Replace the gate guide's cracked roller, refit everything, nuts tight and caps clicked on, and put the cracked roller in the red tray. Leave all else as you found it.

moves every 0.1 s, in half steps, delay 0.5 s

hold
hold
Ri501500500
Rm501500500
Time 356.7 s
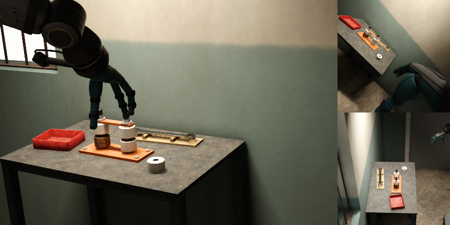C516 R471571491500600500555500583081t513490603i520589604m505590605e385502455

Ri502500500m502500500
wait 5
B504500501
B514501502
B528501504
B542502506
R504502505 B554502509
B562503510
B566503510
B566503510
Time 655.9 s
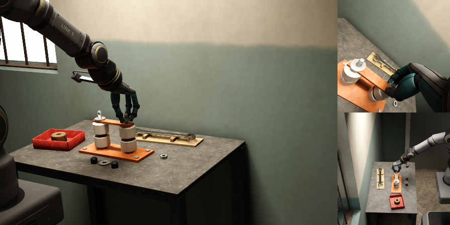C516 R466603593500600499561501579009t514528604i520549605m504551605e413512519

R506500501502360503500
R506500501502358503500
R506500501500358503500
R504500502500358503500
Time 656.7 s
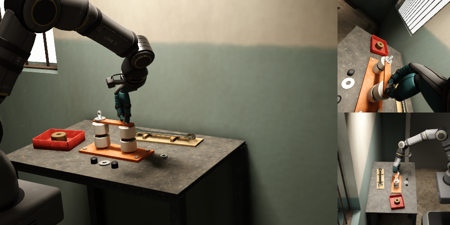C516 R466602593501600500448501585010t514527604i520549605m506551605e436522519

R501500502498364501500
R500500503498398501500
hold
hold
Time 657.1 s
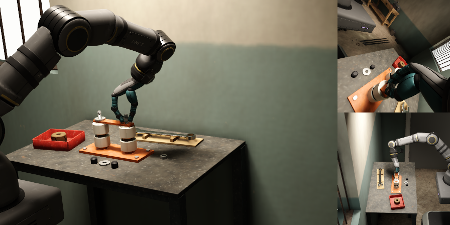C516 R467602592501600500402501522010t514527604i520549605m506551605e447536530

hold
hold
Rt497510497i500497499m500494498
Rt499504499i500499499m500498499
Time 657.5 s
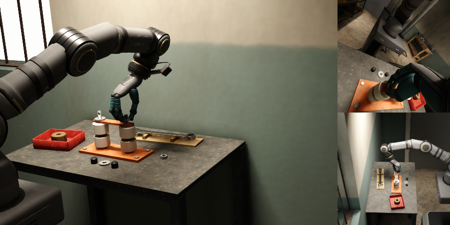C516 R467602592500600501414501449010t513528604i520549605m505552605e446548543

Rt500499500i500501500m500501500
Rt500499500
Rt499498500i500502500m500502500
Rt499498500i500502500m500502500
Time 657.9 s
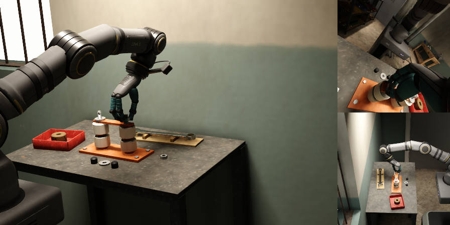C516 R467602592500600500419500441010t513528604i520549605m505552605e445549544

Rt499495500i500506500m500505500
Rt500494500i500508500
Rt500496500
Ri500503500
Rm500501500
R502498499
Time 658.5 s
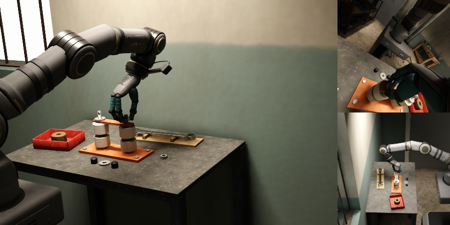C516 R467602593500600500419500441015t513525604i520552605m505554605e445549544

R502498499500504500500
R502498499500540500500
R500498500500582500500
R502498499500620500500
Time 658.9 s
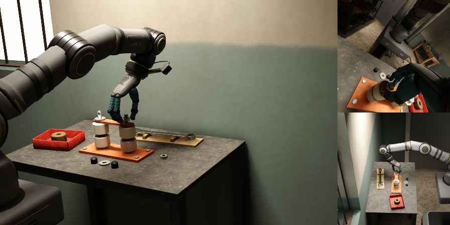C516 R467602593500600500419500441026t513520604i520559605m505558605e445549544

R500496500500636500500
R500498500501640502500
R500498500501642502500
R502498499501642502500
R500498497501642502500
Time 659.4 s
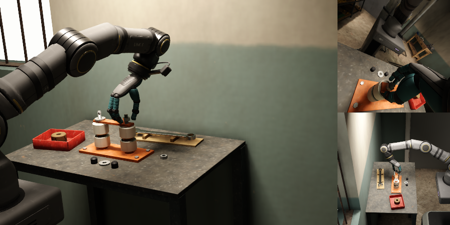C516 R467602593501600500404501472026t512520604i520559605m505559605e447545539

R500498497500642500500
R500500497500642500500
R502500499502642499500
R502500499502638499500
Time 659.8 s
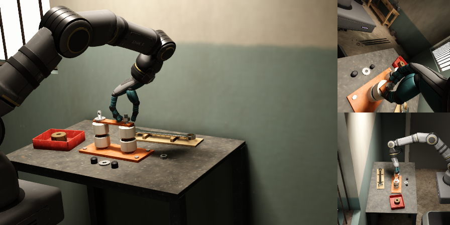C516 R467602593500600500408501540026t512520604i520559605m505559605e447535528

R502500499502622499500
R502498499502602499500
R503498500502586499500
R501498502500578500500
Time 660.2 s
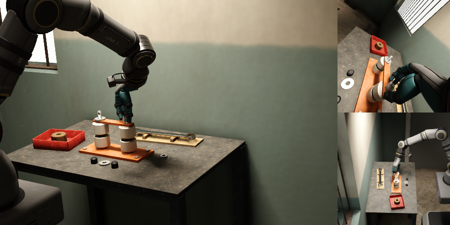C516 R467602593500600499466501594026t512520604i520559605m505559605e435521518

R500498503500574500500
R500498503501574502500
R500498503502572499500
R501500502502582499500
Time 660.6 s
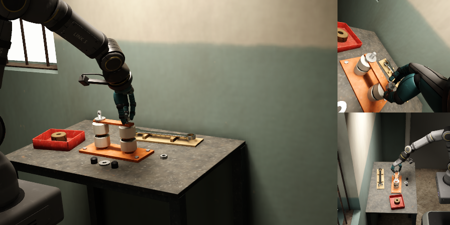C516 R467602592500600499533501594026t512520604i520559605m505559605e421514515

R504498502500602497500
R504498502500622497500
R504496502500636497500
R503496500500642497500
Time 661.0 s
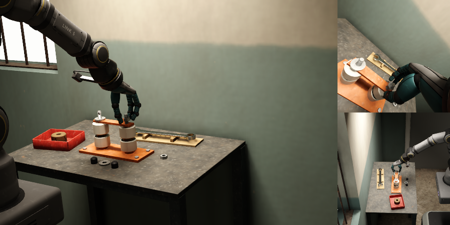C516 R466602592499600499568501573026t512520604i520559605m505559605e412512519

R501498502500642500500
R498500501500642500500
R498502501500642500500
R497502500498642501500
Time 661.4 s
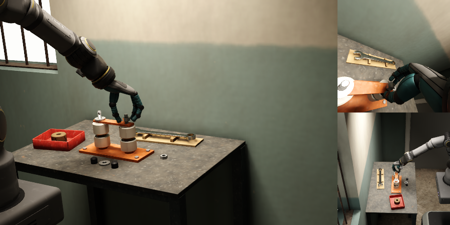C516 R467602592499600500597501524026t512520604i520559605m505559605e406514526

R499502498498640501500
R499502498500640503500
R502500499501640502500
R502500499501624502500
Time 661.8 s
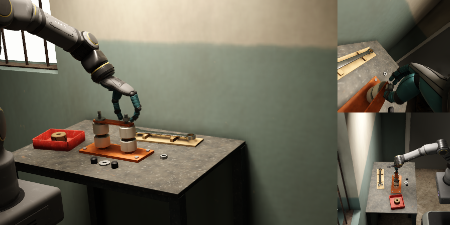C516 R467602593500600501585500447026t512520604i520559605m505559605e404522541

R502500499500582503500
hold
R500498497
R500498497500502500500
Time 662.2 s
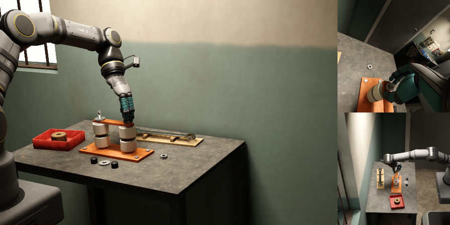C516 R467602593501600500520500402026t512520604i520559605m505559605e411537555

hold
hold
Rt500501500m500499500
Rt500506500i500494500m500493500
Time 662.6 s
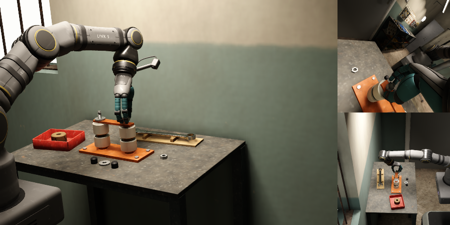C516 R467602593500600500475500403026t513520604i520559605m505559605e422547558

Rt500508500i500491500m500492500
Rt500504500i500499500m500499500
Rt500499500i499500500m500499500
Ri500496500m500495500
Rt501504499i500497499m500497499
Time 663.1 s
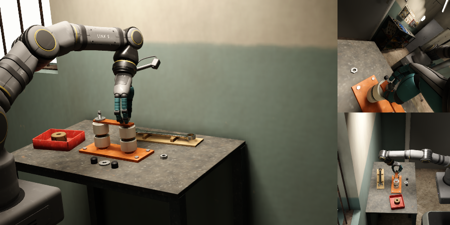C516 R467602593500600500474500403025t513521604i520559605m505558605e422547558

Rt501510498i500495499m500496498
Rt501513496i499496498m500496497
Rt501509498m500497499
R502498499500498500500m500497499
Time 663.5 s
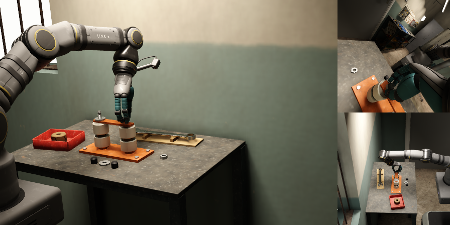C516 R467602593500600500475500403017t512524604i520555605m505554605e422547558

R502498499500464500500
R502500499500422500500
R502498499500384500500i499495499m500496499
R502498499500366500500
R502498499500360500500
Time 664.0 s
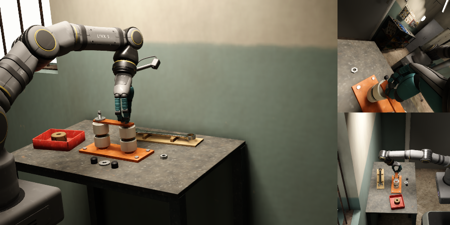C516 R467602593500600500475500403012t513527604i520552605m505551604e422547558

R502498499499358498500
R501500502499358498500t501510497
R501500502499358498500t501512496
R501500502500358500500t501513496i499494498m500496498
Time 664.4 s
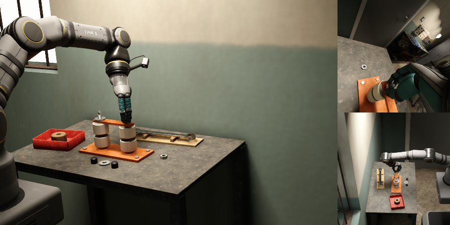C516 R467602593500600501517501401012t513527604i520552605m505551605e415542557

R500500500500358500500t501514496m500495498
R500500500500362500500
R500502500501366502500
R500502500501382502500
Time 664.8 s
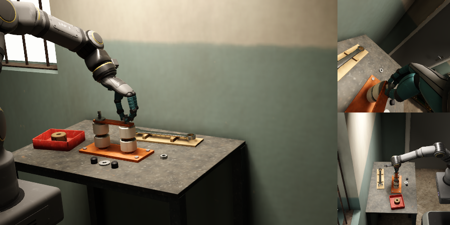C516 R467602593500600500582500443012t513526604i520551605m505550605e404527547

R500500500502400499500
R501500502502416499500
R503500500500426500500
R503500500500426500500
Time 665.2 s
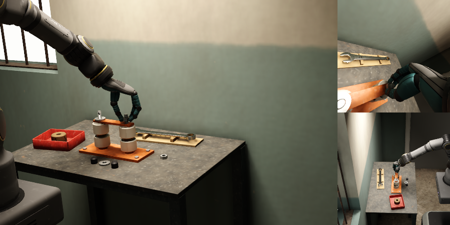C516 R467602593500600499598500520011t512527604i520551605m506550605e404516530

R503500500499424498500
R503500500500422500500
R501500502500416500500
R501500502501398502500
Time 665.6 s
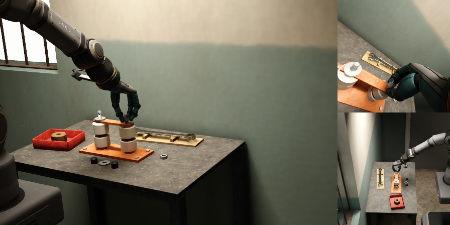C516 R467602592499600500572501570011t512528604i520552605m506551605e410512520

R501500502501378502500
R501500502501364502500
R501500502501360502500
R500502500501358502500
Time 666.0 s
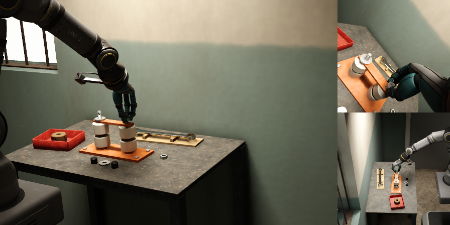C516 R467602592500600499537501593010t513528604i520552605m506551605e417513516

R500502500500358500500
R500502500500358500500
R500502500499360498500
R500502500497360500500
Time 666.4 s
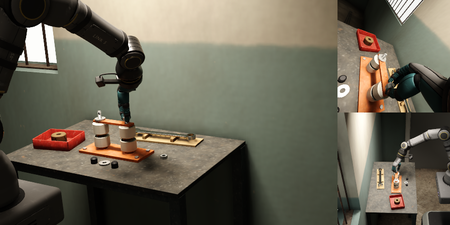C516 R467602593500600499471501596011t512528604i520552605m506551605e429517516

R500502500497360500500
R500502500497360500500
R500502497497370500500
R500502497497408500500
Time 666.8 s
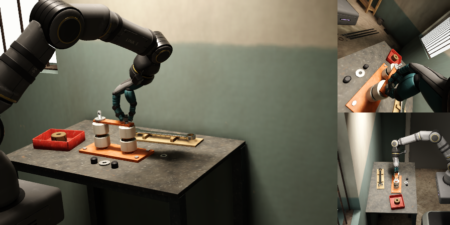C516 R467602593500600501411500546011t512528604i520552605m506550605e444529524

R502500499499450498500
hold
hold
R502502499499500498500
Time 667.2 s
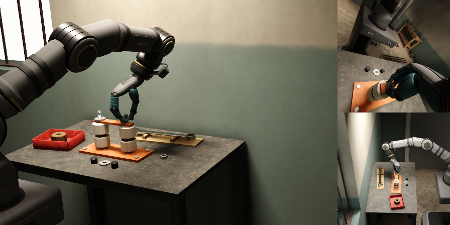C516 R467602593500600501405500468011t512528604i520552605m506550605e448544538

hold
hold
Rt503512496
Rt501506498i500497499m500498499
